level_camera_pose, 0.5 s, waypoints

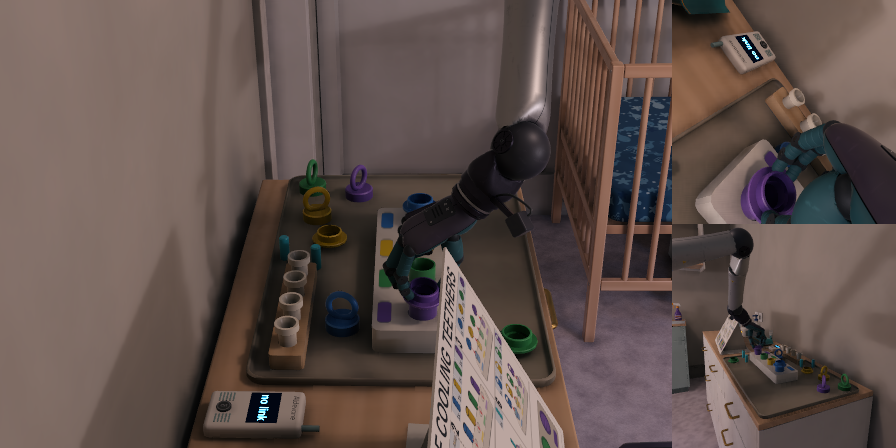R 96 745 1160, -6 98 17, -98 -3 -18, 35, tips 15 21 124, 24 70 125, 6 71 125, -10 43 56, -22 42 51. Base. Camera 839, -2 48 87, 100 4 0
R524686540494598517402497482035t500500500i500500500m500500500r500500500l500500500 B500500500

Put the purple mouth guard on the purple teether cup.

R524687542497600499402497483019t501515497i499494499m500492497l500499501
